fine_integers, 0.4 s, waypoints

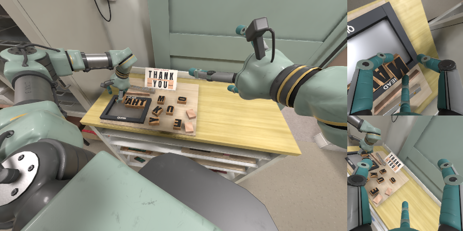R 413 81 379, 60 74 -29, 78 -63 0, 142, tips 0 -82 147, 71 41 147, -71 41 147. L 398 573 80, -18 43 -89, -34 82 47, 58, tips 0 37 147, 33 -18 147, -33 -18 147. Base. Camera 92 40 545, 55 32 -77, 50 -87 0
41329,8134,37908,-19720,-9377,-14572,14210,0,-8182,14668,7069,4080,14674,-7070,4081,14674,39760,57258,7963,5757,-29059,-7169,5808,0,3663,14664,3273,-1776,14669,-3252,-1816,14659,0,0,0

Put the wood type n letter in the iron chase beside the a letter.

41321,8142,37915,-19720,-9380,-14574,14210,0,-8180,14669,7068,4079,14675,-7068,4079,14675,39709,57019,7340,5823,-29118,-7392,4320,0,3664,14681,2460,-1736,14577,-2563,-1783,14556,4,-16,-3
